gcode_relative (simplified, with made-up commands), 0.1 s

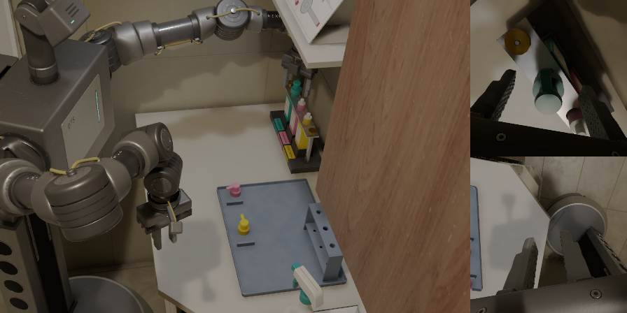R 400 -204 275, 0 0 -100, -68 -73 0, 28. L 590 606 179, 0 0 -100, 92 -40 0, 73. Base. Camera 686 -1036 1327, -13 73 -67, 97 22 6

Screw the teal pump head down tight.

T2 G91 G1 X0.0 Y0.0 Z0.0 A0.0 B0.0 C1.4 S33.3
